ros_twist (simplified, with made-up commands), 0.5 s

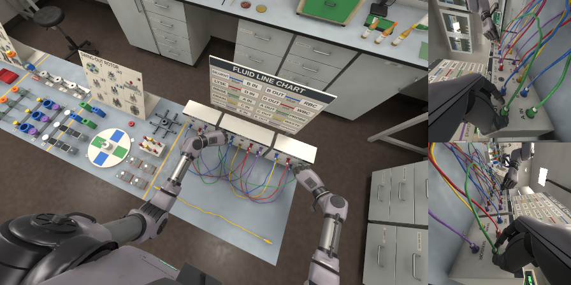R 542 -295 122, 73 5 -68, 15 96 23, 1, tips 14 36 124, 21 59 125, 5 46 62, -12 44 56, -28 40 51. L 547 131 127, 74 1 -67, -21 95 -22, 11, tips 14 -28 124, 22 -65 125, 5 -44 72, -11 -41 63, -27 -38 58. Base. Camera 211 23 926, 33 15 -93, 42 -91 0

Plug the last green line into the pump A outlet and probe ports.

right_twist: {linear: {x: 0.016, y: 0.000, z: 0.001}, angular: {x: 0.00, y: 0.05, z: 0.01}}
right_gripper: {position: 0.000}
right_thumb: {thumb_x: 0.000, thumb_y: 0.000, thumb_z: 0.000}
right_index: {index_x: 0.000, index_y: 0.000, index_z: 0.000}
right_middle: {middle_x: 0.000, middle_y: 0.000, middle_z: 0.000}
right_ring: {ring_x: 0.000, ring_y: 0.000, ring_z: 0.000}
right_little: {little_x: 0.000, little_y: 0.000, little_z: 0.000}
left_twist: {linear: {x: 0.000, y: 0.000, z: 0.000}, angular: {x: 0.00, y: 0.00, z: 0.00}}
left_gripper: {position: 0.011}
left_thumb: {thumb_x: 0.000, thumb_y: 0.000, thumb_z: 0.000}
left_index: {index_x: 0.000, index_y: 0.000, index_z: 0.000}
left_middle: {middle_x: 0.000, middle_y: 0.000, middle_z: 0.000}
left_ring: {ring_x: 0.000, ring_y: 0.000, ring_z: 0.000}
left_little: {little_x: 0.000, little_y: 0.000, little_z: 0.002}
cmd_vel: {linear: {x: -0.001, y: 0.000}, angular: {z: 0.000}}
